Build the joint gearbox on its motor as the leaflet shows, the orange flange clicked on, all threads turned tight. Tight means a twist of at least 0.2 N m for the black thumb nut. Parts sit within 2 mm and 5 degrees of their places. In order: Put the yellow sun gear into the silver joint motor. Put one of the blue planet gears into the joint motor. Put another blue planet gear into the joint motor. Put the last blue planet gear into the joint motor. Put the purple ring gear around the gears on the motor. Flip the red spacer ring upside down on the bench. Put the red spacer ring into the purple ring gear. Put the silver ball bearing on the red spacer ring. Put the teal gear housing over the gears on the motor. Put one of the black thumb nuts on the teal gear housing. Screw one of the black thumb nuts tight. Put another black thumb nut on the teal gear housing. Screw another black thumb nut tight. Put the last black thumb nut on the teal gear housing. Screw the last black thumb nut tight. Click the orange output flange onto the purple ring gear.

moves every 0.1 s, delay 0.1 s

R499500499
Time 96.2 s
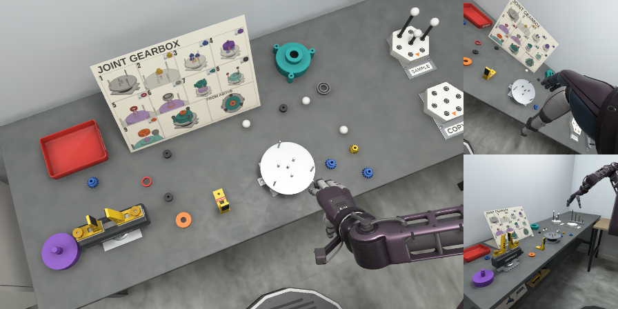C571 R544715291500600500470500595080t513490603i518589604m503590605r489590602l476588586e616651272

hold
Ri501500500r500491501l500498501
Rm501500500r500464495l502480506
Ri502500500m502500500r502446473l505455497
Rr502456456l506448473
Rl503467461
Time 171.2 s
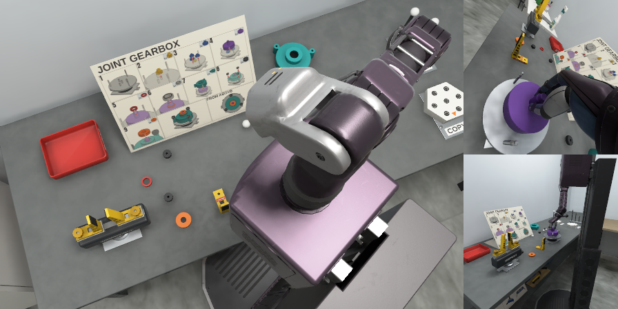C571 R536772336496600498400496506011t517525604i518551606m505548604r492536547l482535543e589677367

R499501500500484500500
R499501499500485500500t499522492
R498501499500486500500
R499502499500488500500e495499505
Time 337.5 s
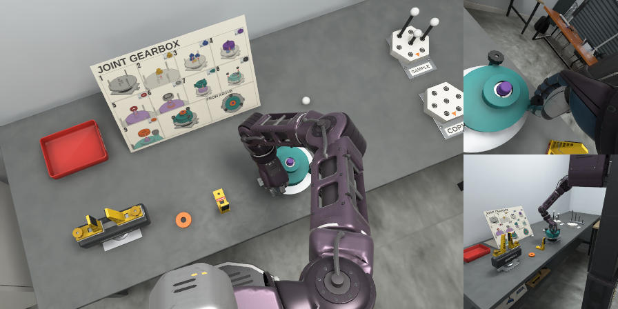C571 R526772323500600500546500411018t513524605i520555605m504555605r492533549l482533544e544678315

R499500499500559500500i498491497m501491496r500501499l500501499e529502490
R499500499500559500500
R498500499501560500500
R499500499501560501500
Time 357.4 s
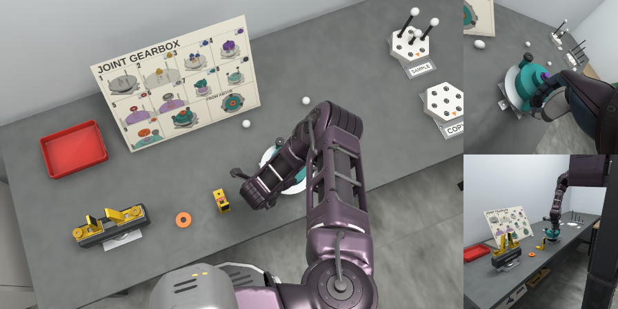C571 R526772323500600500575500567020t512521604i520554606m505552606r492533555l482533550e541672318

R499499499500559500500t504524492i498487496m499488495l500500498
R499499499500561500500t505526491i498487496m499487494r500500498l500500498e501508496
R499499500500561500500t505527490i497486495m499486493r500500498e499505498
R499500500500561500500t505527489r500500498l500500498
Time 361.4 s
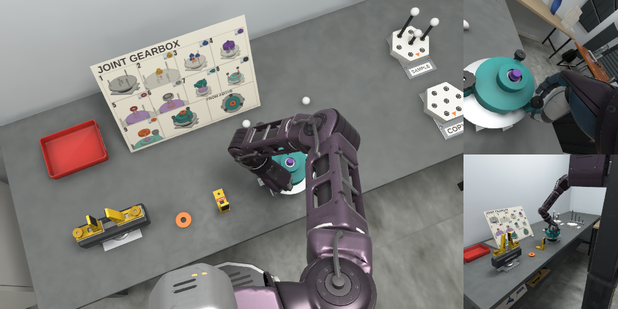C571 R526772323500600500592500460029t513518604i520560605m505560606r491534555l482532550e540676317

R499500498500478500500t500505500i500495500m500494500
Rt500501500i500495500m500499500
R500499499t500501500i500499500
Rt501513496i499495498m500495497r500500499l500501499
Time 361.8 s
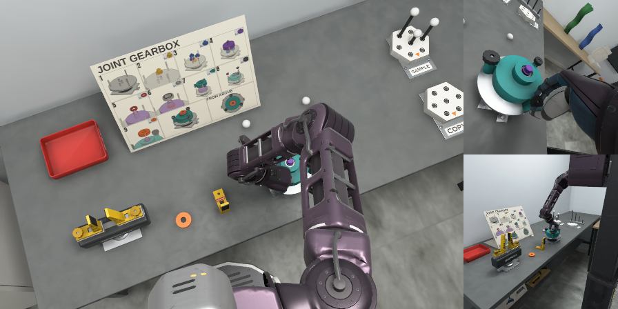C571 R526772322500600500600500498021t513520605i520555606m505554606r491534555l482532550e538674318

R499500499500504500500t502524492i499491496m500490495r500500497l500500498
R499500499501521500500l501500498
R500499499501540500500i499490497m500490496l501500498
R500499499500552500500r500500498l501500498
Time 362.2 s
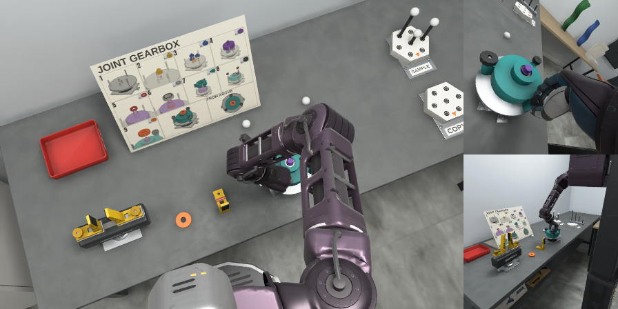C571 R526773322500600500599500488019t513522604i520554605m505554605r491534553l482533549e538674317

R500499499500554500500t502524492i498489497m499488495r500500498l500500498
R499499499500555500500t503527490i498488496m499486494r500500498l500500498
R499499499500555500500t504529488i497487495m499485493r500500498l500500498
R499499499500554501500r500500498
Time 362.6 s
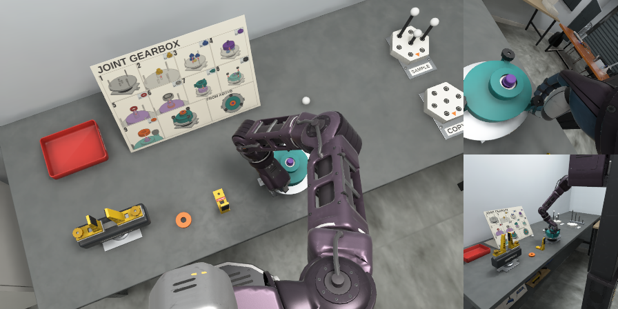C571 R526773323500600500565500424018t512523604i521553605m505554605r492534551l482533546e543678315

R499499498500554501500r500501498l500501498
R499499499500554500500t503525490i498488496m500486494r500501498
R499499499500554500500t502522492i499489497m500487495e531499490
R499499499501554500500t503520493i499491497m500488495r500501499l500501499
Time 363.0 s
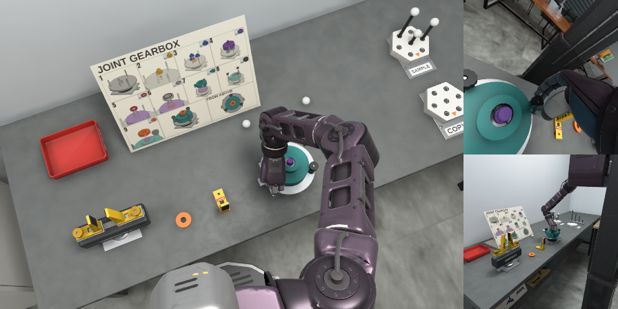C571 R526773322500600499494499400018t512523604i519553605m505554605r492535549l482533544e552681311

R499499499501554500500t505521493i498490497m499487495r500501499
R499499499500554500500t507524491i498489496m499485493
R499499500500554501500t509527489i497488495m499484492l500501499
R499499500501554501500t511528488m499483492
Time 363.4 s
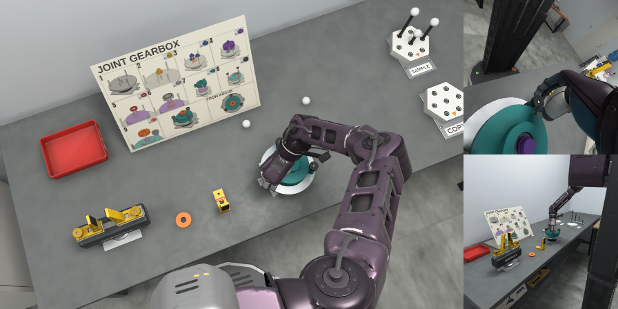C571 R526773322501600500427500432017t508524604i521552605m505555606r492535547l482534543e566679306

R499499501501555500500t513528489
R499499501501556500500t515528489
R500499502501555500500t517528488
R500500499500555501500t517527488i497486495m501486493
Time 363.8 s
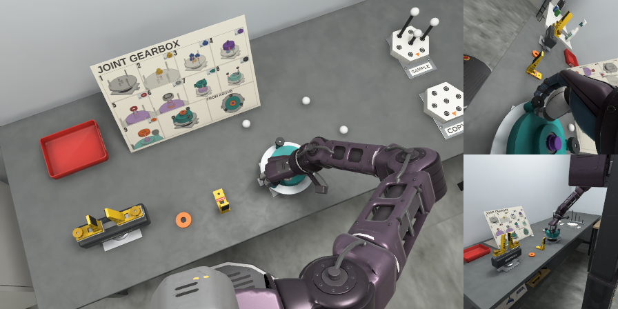C571 R526772322500600500400500500015t505525603i520553605m504553605r492536547l482535542e579676299

R500499496500552501500i497483494m501490495
R499499492499533500500t515523489i498482493m500498499
R497499491499514499500t508523490i498483495m500496500
hold
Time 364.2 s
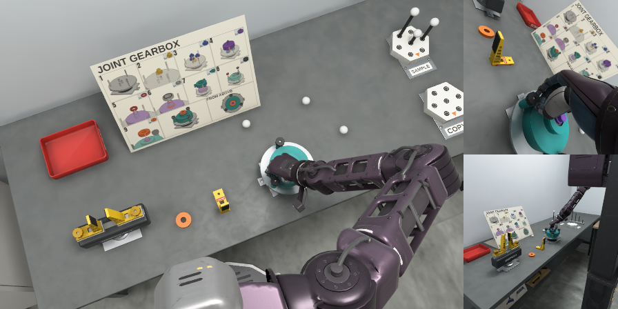C571 R527773325499600500422499562002t508533602i519554605m505541600r492536547l482535542e581673299

Ri498482494m500495499
Rt509519491i498480493m499494497
Rt509516493i498483494m499496498l500500501
R496499491t508503500i499493498m500505501r500499502l501498502
